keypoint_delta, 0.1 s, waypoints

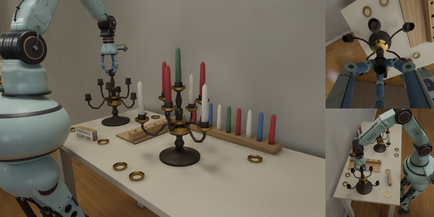R -290 156 1386, 0 100 0, -19 0 -98, 22, tips 0 -18 146, 18 10 145, -15 10 146. Base. Camera 1172, -1 26 96, 100 3 0

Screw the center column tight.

R500499499497501486503501514t500506498i493496497m507495497 B500500500
